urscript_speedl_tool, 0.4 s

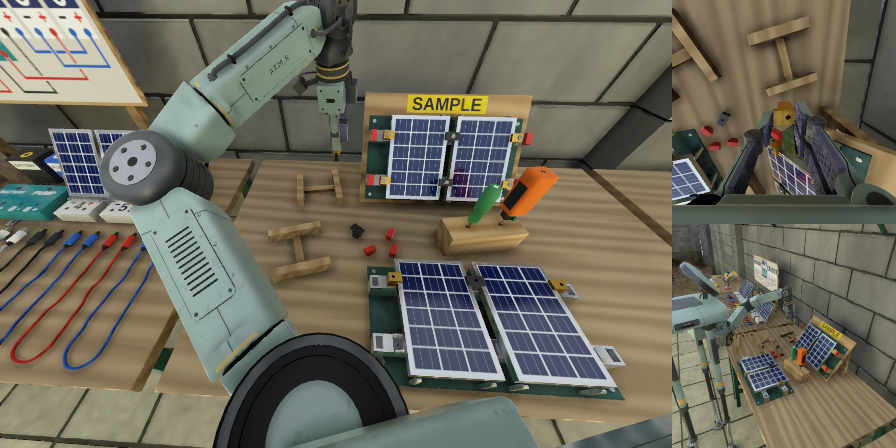R 4 282 532, 6 98 16, 17 -17 97, 26. Base. Head -11 49. Camera 1340, 0 75 66, 100 0 0

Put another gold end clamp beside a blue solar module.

speedl(in_tool([-0.201, -0.172, -0.003, 0.04, -0.18, 1.11]), a=5)
rq_move(221)
set_base([0.000, 0.000, 0.000])
set_head([0.00, 0.00])
